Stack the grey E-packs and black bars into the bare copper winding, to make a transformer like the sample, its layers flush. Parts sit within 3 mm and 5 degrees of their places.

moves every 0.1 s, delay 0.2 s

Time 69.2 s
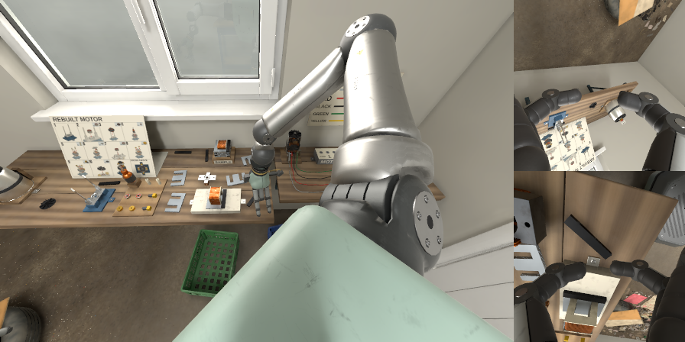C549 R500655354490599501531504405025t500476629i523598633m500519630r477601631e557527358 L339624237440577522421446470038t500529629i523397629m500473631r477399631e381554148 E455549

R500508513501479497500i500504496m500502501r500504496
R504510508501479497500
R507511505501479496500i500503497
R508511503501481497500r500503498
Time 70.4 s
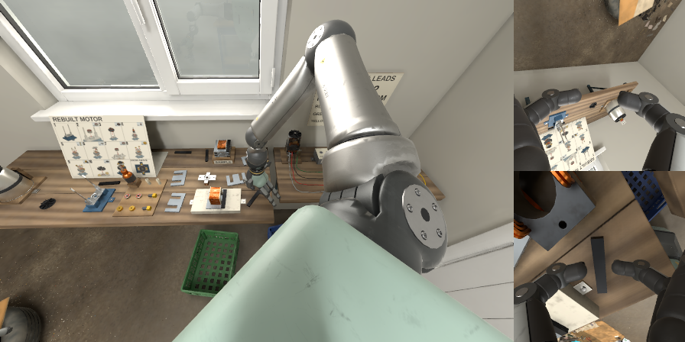C549 R501667363500600500584500445026t500477629i523600632m500521631r477602629e540529360 L339624237440577522421446470038t500529629i523397629m500473631r477399631e381554148 E455549

R503507501501500502500
R502508501
R501508500
R500509500
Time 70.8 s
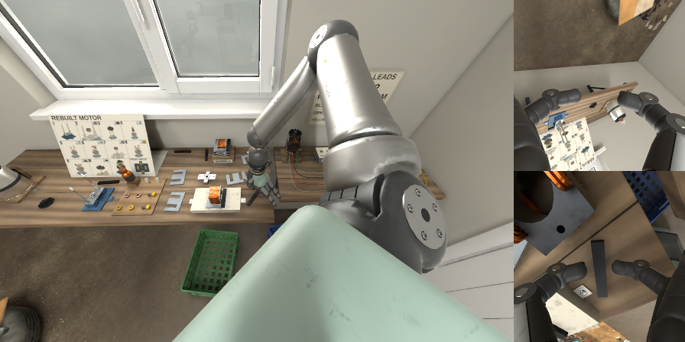C549 R502667364498600501584502445026t500477629i523600632m500521631r477602629e541529360 L339622237440577522421446470038t500529629i523397629m500473631r477399631e381554148 E455549

R500510499501500500500
R501507499
hold
hold
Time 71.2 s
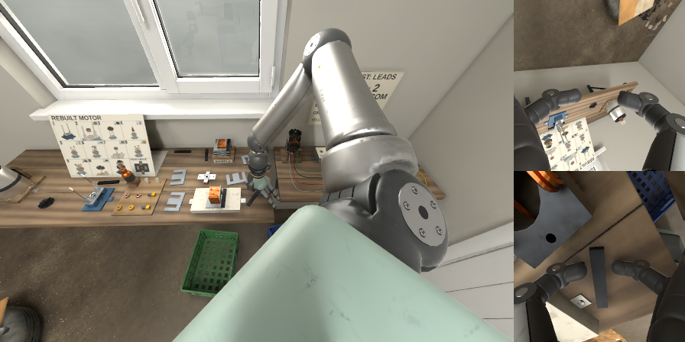C549 R502671364499600501584502445026t500477629i523600632m500521631r477602629e539533361 L339623237440577522421446470038t500529629i523397629m500473631r477399631e381554148 E455549

hold
R501500499
hold
R500501499t500503500i500503497m500496500
R500501500t500505500m500495500
R501501500m500495500
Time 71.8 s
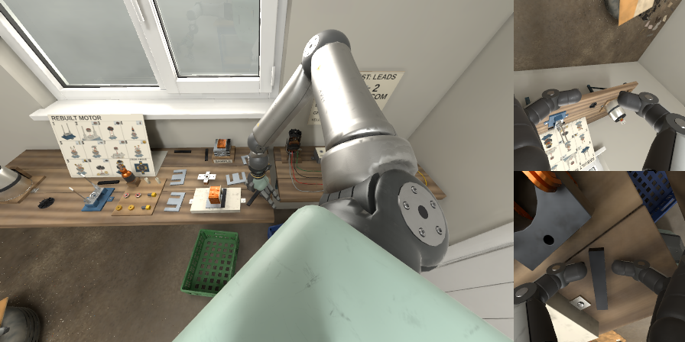C549 R502672364499600502584502445026t500477629i523600632m500521631r477602629e539533361 L339623237440577522421446470038t500529629i523397629m500473631r477399631e381554148 E455549

R501501500t500504500m500495500
Rt500503500m500495500
R500501500t500503500m500495500
Rt500499500m500500501
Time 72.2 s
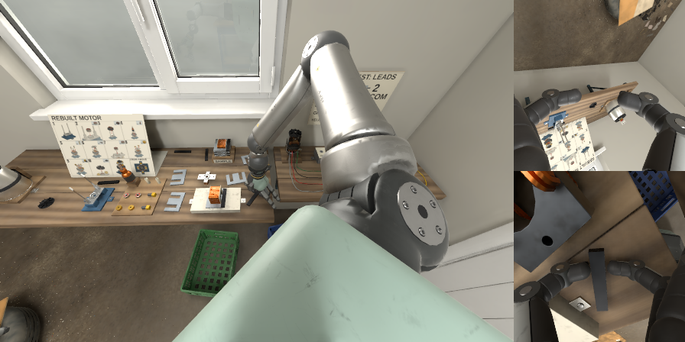C549 R502673364499600502584502445017t500481629i523599632m500516630r477603629e539534362 L339623237440577522421446470038t500529629i523397629m500473631r477399631e381554148 E455549

Rt500504497i500502498m500492496r500497502
Rt500509494i500499501m500484490r500494505
Rt500514491i500496503m500478485
Rt500513492i500494504r500494505
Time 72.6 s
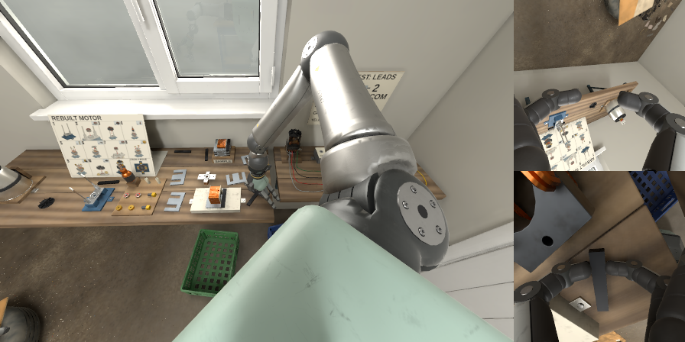C549 R502673364499600502584502445013t500483629i523599632m500513630r477603629e538534362 L339623237440577522421446470038t500529629i523397629m500473631r477399631e381554148 E455549

R501499500t500514493i500494504m500478486e504504501
Ri500493504r500494505e511508502
R501500500t500514492i500493504m500478485r500494505e514510502
R501498500i500493504r500494505e512508501
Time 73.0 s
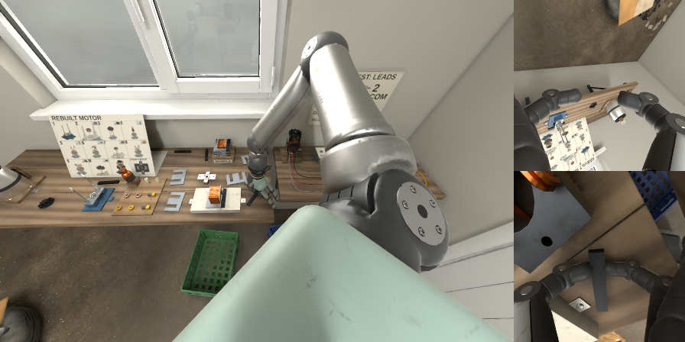C549 R502673364499600501584501446011t500484628i523593637m500512630r477602630e539534362 L339623237440577522421446470038t500529629i523397629m500473631r477399631e381554148 E455549

R501490500500500500500i500493504e507497499
R500481500i500493504m500477484r500494505e502485496
R500475499500500500500i500493503r500494505e505482495
R500472499500501500500r500493505
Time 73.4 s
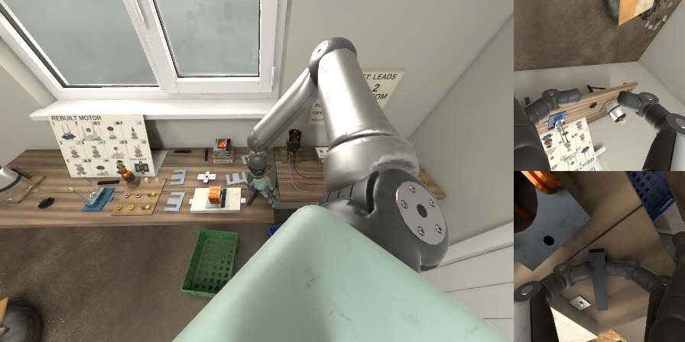C549 R502671364499600501584501446010t500484628i523585642m500512630r477598633e544536362 L339623237440577522421446470038t500529629i523397629m500473631r477399631e381554148 E455549

R500475501500504502500
R500479501501508506500r500494504
R499479503502514512500r500494504
R499479504503519517500
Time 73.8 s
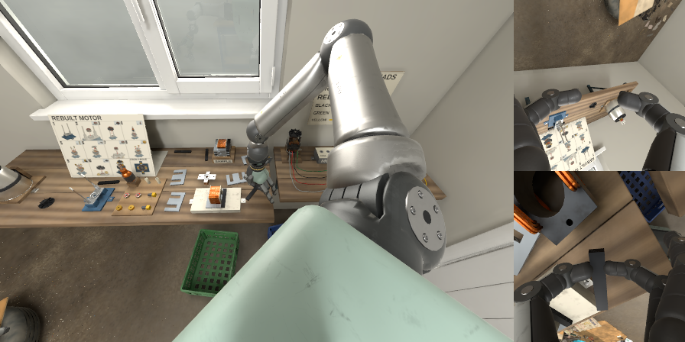C549 R501660364498600501582502444010t500484628i523578645m500512630r477590639e549529360 L339623237440577522421446470038t500529629i523397629m500473631r477399631e381554148 E455549

R498478504503522520500
R498479503503522519500r500499500
R498483502503518515500
R498488501502513511500e538536483
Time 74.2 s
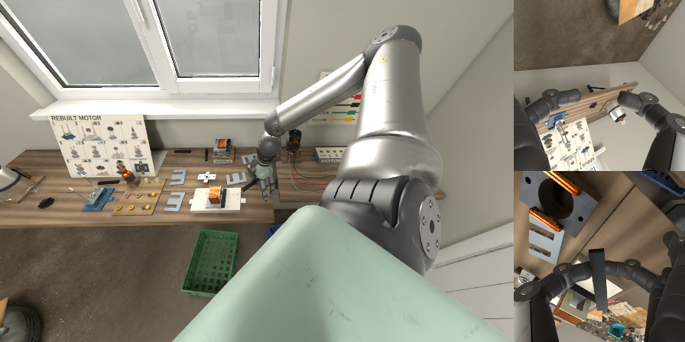C549 R499651366476597509562522424010t500484628i523578645m500512630r477585643e574532354 L339623237440577522421446470038t500529629i523397629m500473631r477399631e381554148 E455549

R497491501501510509500r500498501e524524487
R497491500502510509500r500496502e512503491
R496489499503513511500
R493486497503518516500
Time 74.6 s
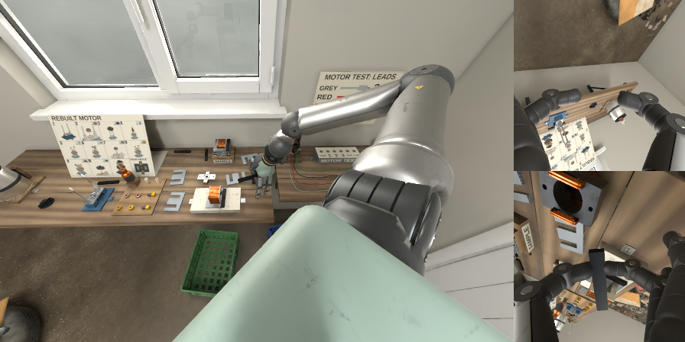C549 R497646367462591517540533415010t500484628i523578645m500512630r477584642e591545346 L339623237440577522421446470038t500529629i523397629m500473631r477399631e381554148 E455549

R490486496501522517500
R487486494497525515500m500477483r500498501
R485489493493523511500
R485492493491519506500
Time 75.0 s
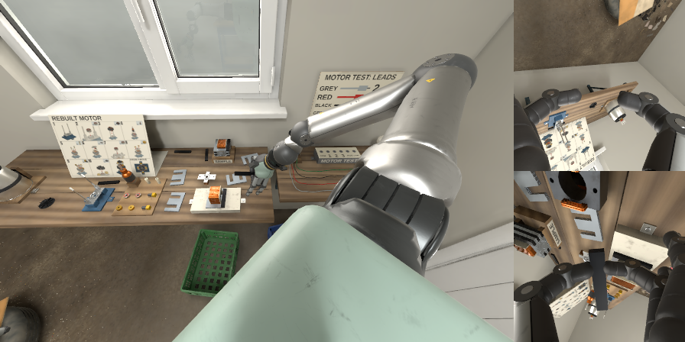C549 R493640367450580533507541409010t500484628i523578645m500512630r477581644e594539343 L339623237440577522421446470038t500529629i523397629m500473631r477399631e381554148 E455549

R488494493490517503500e501582500
R490495494490516502500e487584501
R486496491489517503500
R481497488487519503500
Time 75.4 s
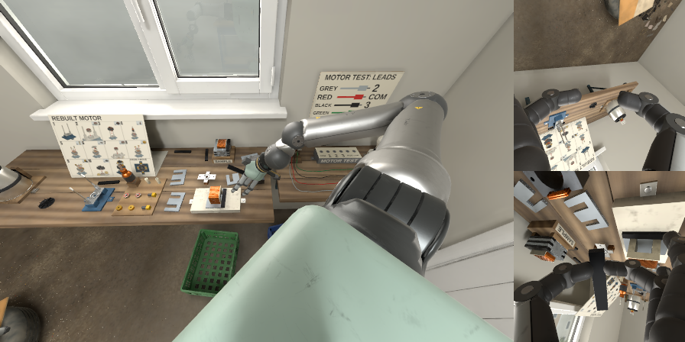C549 R487637364453580538474528408010t500484628i523578645m500512630r477579645e595562343 L339623237440577522421446470038t500529629i523397629m500473631r477399631e381554148 E455549

R480498488488518502500e451531520
R482498489490515502500e461495523
R486498490490515502500e470479523
R488499491490514502500e474477519
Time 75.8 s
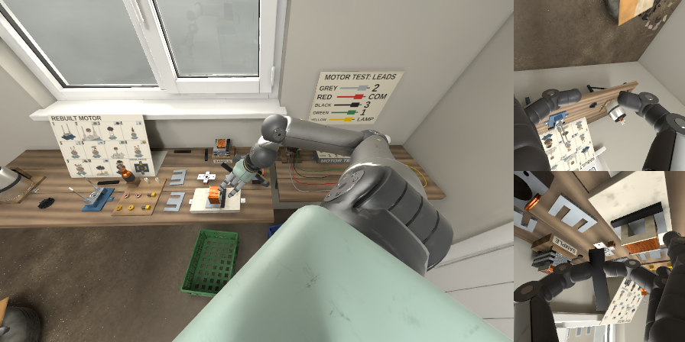C549 R479635359458584534450510414010t500484628i523578645m500512630r477579645e579586348 L339623237440577522421446470038t500529629i523397629m500473631r477399631e381554148 E455549

R484499490489516503500e471477518
R480500488486520504500e465481515
R478502486485522502500e459480515
R478503486487519499500e456476514
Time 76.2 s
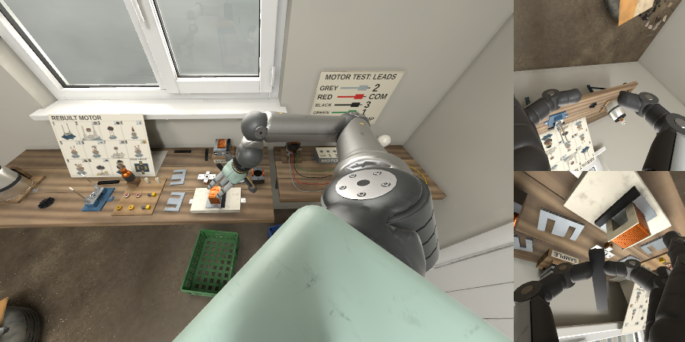C549 R472635355463588530432496427010t500484628i523578645m500512630r477579645e567576357 L339622237440577522421446470038t500529629i523397629m500473631r477399631e381554148 E455549

R480503487490516496500e455473512
R480504487490516495500e452476507
R475508485488520492500e441478503
R471512482486523490500e435480498
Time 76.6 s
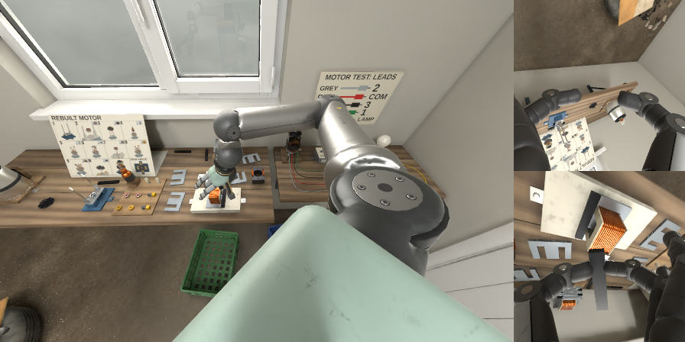C549 R463637349472593522414486452010t500484628i523578645m500512630r477579645e548566363 L339623237440577522421446470038t500529629i523397629m500473631r477399631e381554148 E455549

R471514483486523489500e439480494
R475515485487522490500e449483491
R484515490491515494500e466490491 Le499500501
R491517493495508497500e479495495
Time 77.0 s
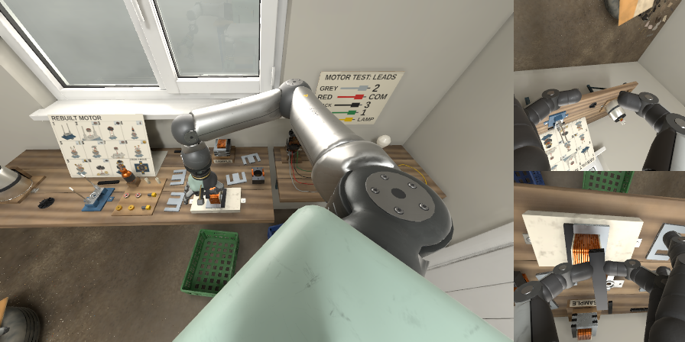C549 R451643342492599509401494485010t500484628i523578645m500512630r477579645e523556363 L339623237440577522421446470038t500529629i523397629m500473631r477399631e382554148 E455549

R497520496497503499500e487498496
R499522498499501500500e490500497
R500523500e492503498
R501520500e494504499
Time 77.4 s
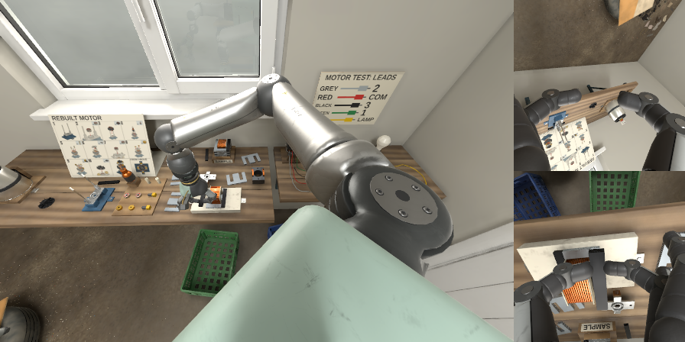C549 R446651339500600500400500500010t500484628i523578645m500512630r477579645e512554360 L339623237440577522421446470038t500529629i523397629m500473631r477399631e382554148 E455549

R502511501
R502502500
Rt500513493m500477482
hold
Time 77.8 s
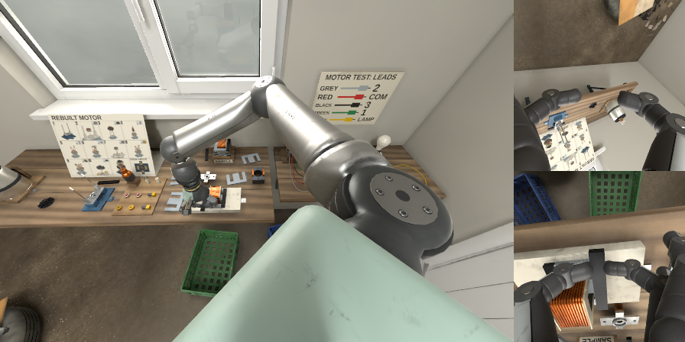C549 R446659339501600501400501501010t500484628i523578645m500512630r477579645e509555359 L339623237440577522421446470038t500529629i523397629m500473631r477399631e382554148 E455549

R501500500
R502505498501498500500
R503510498501496500500
R505509500
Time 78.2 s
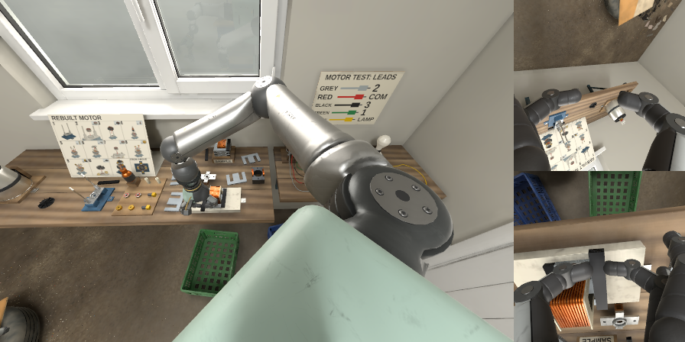C549 R446659339500600501400500501010t500484628i523578645m500512630r477579645e509555359 L339623237440577522421446470038t500529629i523397629m500473631r477399631e382554148 E455549

R506506503
R506504504
R505503504
R503502502
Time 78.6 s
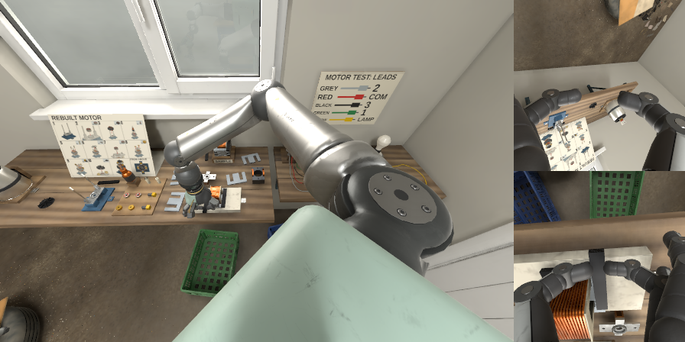C549 R448663339500600501400500497010t500484628i523578645m500512630r477579645e510557359 L339623237440577522421446470038t500529629i523397629m500473631r477399631e382554148 E455549

R501502500t500510495m500483488
R501501500t500503499m500494497
Rt500499500m500500501
Rm500501500
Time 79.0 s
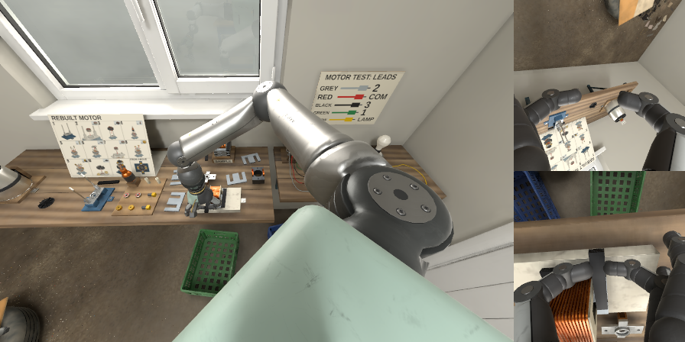C549 R448665340500600501400500497010t500484628i523578645m500512630r477579645e510558359 L339623237440577522421446470038t500529629i523397629m500473631r477399631e382554148 E455549

Rt500499500
Rt500499500m500501500
Rt500496500i500502499m500503500r500502499
Rt500495500i500510495m500506499r500510495
Rt500495500i500513493r500514492
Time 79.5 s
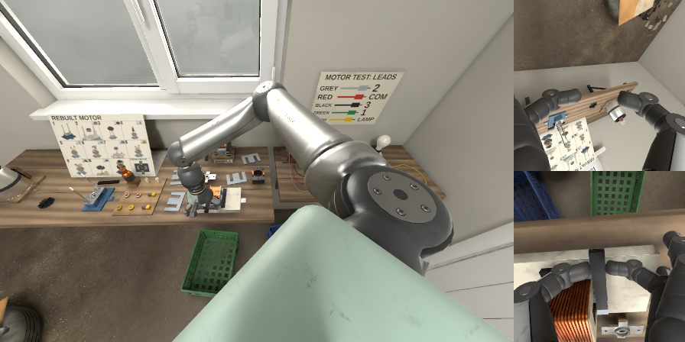C549 R448665340500600501400500497014t500482628i523578645m500514631r477579645e510558359 L339623237440577522421446470038t500529629i523397629m500473631r477399631e382554148 E455549

Ri500517490m500503500r500516489
R501498498t500498501r500512491
R501494493499500501500t500500501i500509493r500509493
R498490488t500501500i500507494r500506495
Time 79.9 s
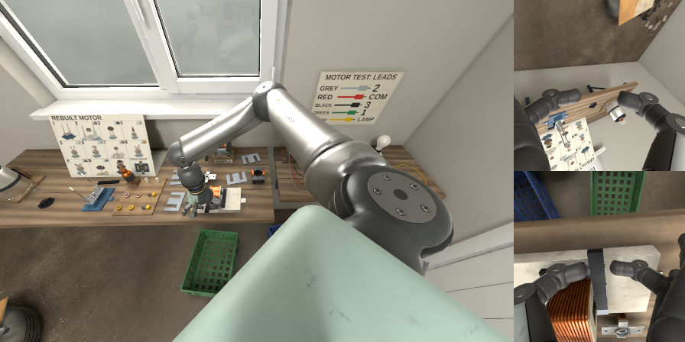C549 R448665340500600501400500497024t500477628i523593637m500519630r477594636e510558359 L339623237440577522421446470038t500529629i523397629m500473631r477399631e382554148 E455549

R493493483499500500500t500502500r500504497
R488499480t500502500
R490506485i500502499
R494510494
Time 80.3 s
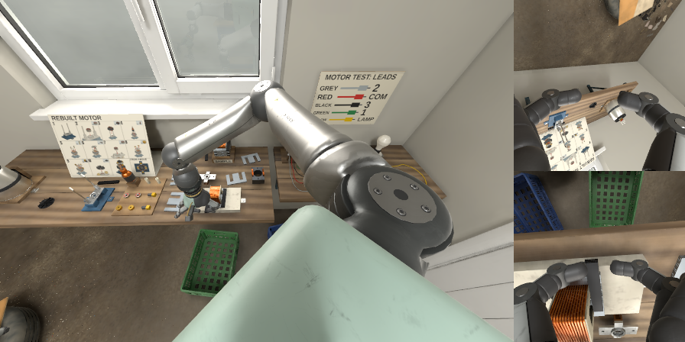C549 R446662334500600500400500497023t500478629i523601630m500519630r477602630e508557359 L339623237440577522421446470038t500529629i523397629m500473631r477399631e381554148 E455549

R498507503
R501501511
R502499514
R501499512
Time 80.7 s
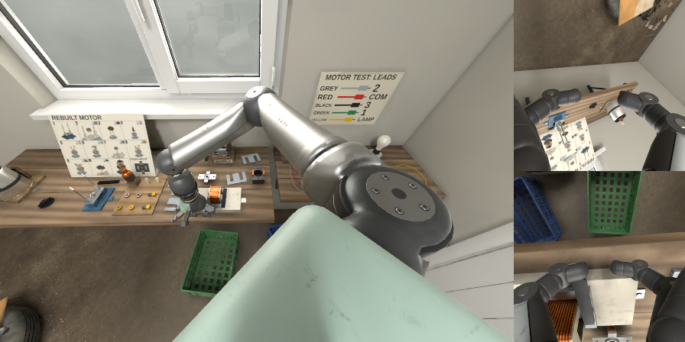C549 R443665333500600500400500497022t500479629i523603629m500519630r477602630e504560357 L340623237440577522421446470038t500529629i523397629m500473631r477399631e382554148 E455549

R500499511e499497500
R501499510e499495500
R501499506e500498500
hold
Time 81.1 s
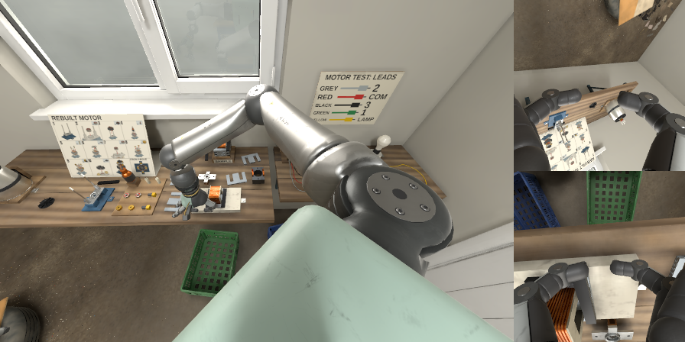C549 R443666337500600500400500497022t500479629i523602629m500519630r477602630e505559358 L339623237440577522421446470038t500529629i523397629m500473631r477399631e382554148 E455549

hold
hold
R500489495t500497500m500502500
R500479492t500494500m500506500
R503473495501499501500t500492500m500508500
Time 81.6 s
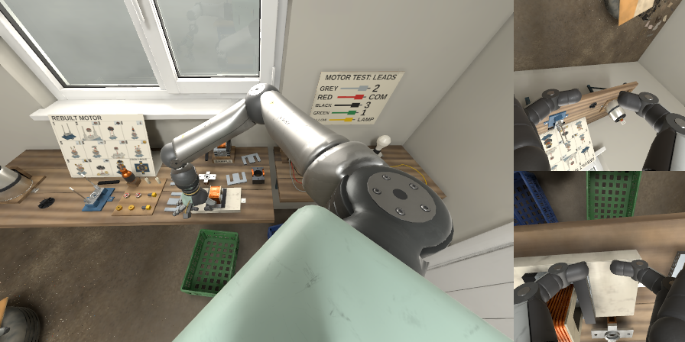C549 R443666339500600500400500497022t500479629i523602629m500519630r477602630e506558358 L339623237440577522421446470038t500529629i523397629m500473631r477399631e382554148 E455549

R508472500502497502500t500494500m500506500
R518475503506489504500
R526479505511481507500
R533480507514477509500
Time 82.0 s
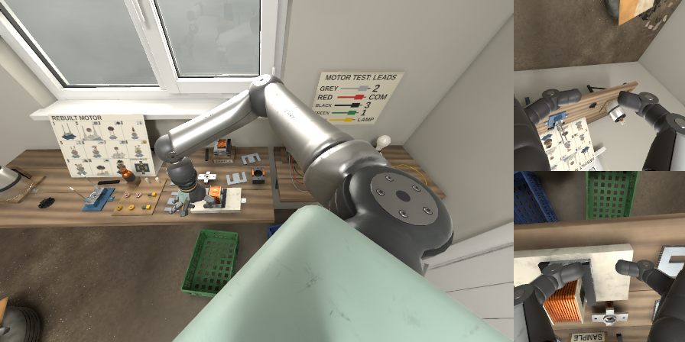C549 R444657337499600501400499496034t500474629i523602629m500525631r477602630e509553359 L339623237440577522421446470038t500529629i523397629m500473631r477399631e382554148 E455549

R537481508515476510500e550485509
R537486508515475508500
R536492509516475505500
R534500511518475501500
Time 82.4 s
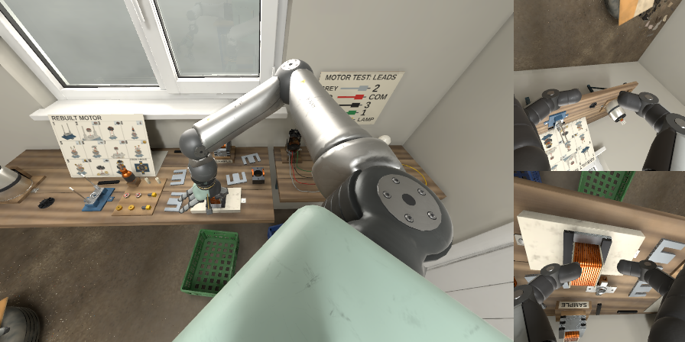C549 R457646340482597518408490462038t500471629i523602629m500527631r477602630e527546363 L339623237440577522421446470038t500529629i523397629m500473631r477399631e382554148 E455549

R533506512519476498500
R531508513519476495500
R530507515518476493500
R529504516517477490500e540515494
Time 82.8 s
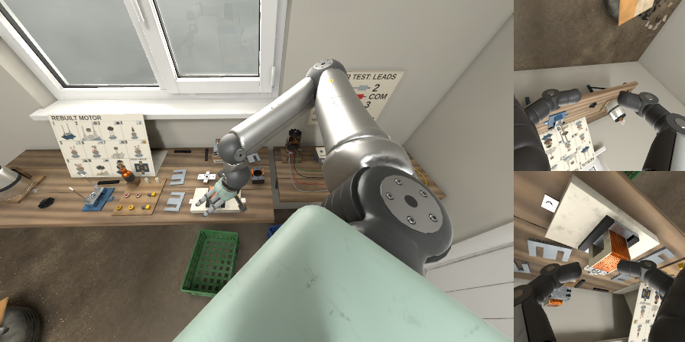C549 R471645345469589533429502429038t500471629i523602629m500527631r477602630e546548364 L339622237440577522421446470038t500529629i523397629m500473631r477399631e381554148 E455549

R526501517517478487500e531513493
R523501518516478486500e529508492
R522500519515478485500e534511489
R521499522514477483500e533508488
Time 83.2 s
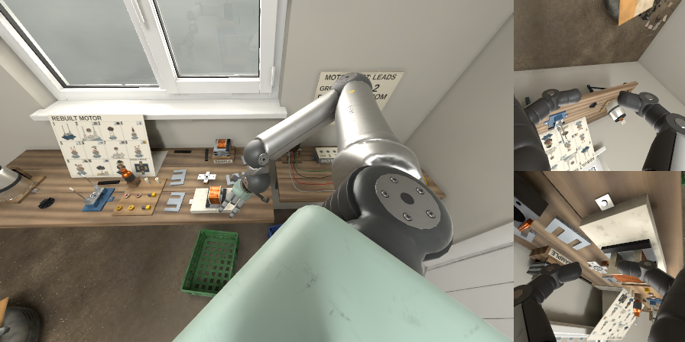C549 R483648353468584544460531414038t500471629i523602629m500527631r477602630e562555361 L339623237440577522421446470038t500529629i523397629m500473631r477399631e381555148 E455549

R520499523512477482500
R517499524511477481500
R514500525510477480500
R511500526508477481500
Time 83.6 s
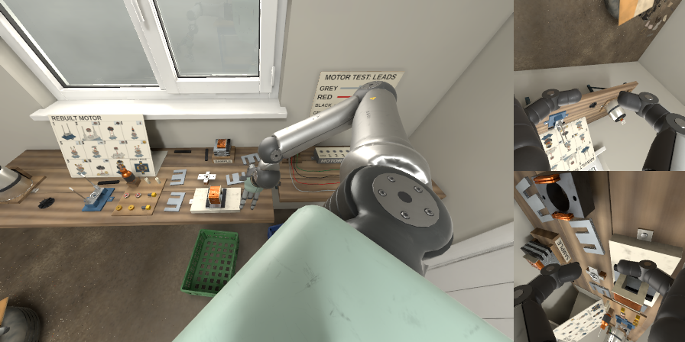C549 R492647362471581551500553415038t500471629i523602629m500527631r477602630e576557356 L339623237440577522421446470038t500529629i523397629m500473631r477399631e381554148 E455549

R511499528506476481500
R509498529504477481500
R507499531503476480500
R504501531501475481500
